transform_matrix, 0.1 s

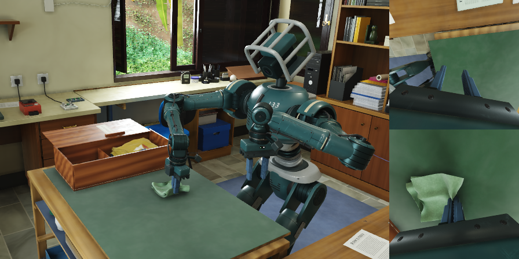R 482 -82 37, 2 -9 -100, -1 100 -9, 3. L 402 277 227, 0 0 -100, 94 -33 0, 38. Base. Camera 1230 1089 764, -55 -77 -32, -82 57 3
right matrix: -1.000 -0.006 0.020 0.482 -0.007 0.996 -0.090 -0.082 -0.020 -0.090 -0.996 0.037; gripper: 0.003
left matrix: 0.331 0.944 -0.001 0.402 0.944 -0.331 -0.001 0.277 -0.001 -0.001 -1.000 0.227; gripper: 0.038
base: 0.000 0.000 0.000

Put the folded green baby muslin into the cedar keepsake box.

right matrix: -1.000 -0.005 0.022 0.482 -0.007 0.997 -0.076 -0.083 -0.021 -0.076 -0.997 0.042; gripper: 0.000
